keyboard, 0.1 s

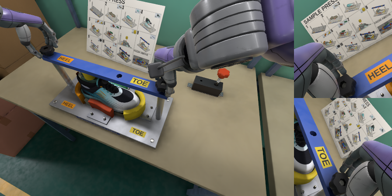R 45 276 245, 1 100 0, -30 0 96, 48, tips 15 15 124, 21 78 125, 4 78 126, -13 79 122. L -341 275 402, 0 100 0, -36 0 -93, 49, tips 15 -15 124, 21 -78 125, 4 -79 125, -12 -79 122. Base. Head 0 54. Camera 493, 0 81 58, 100 0 0

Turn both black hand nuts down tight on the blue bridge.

R> q6 L> q10
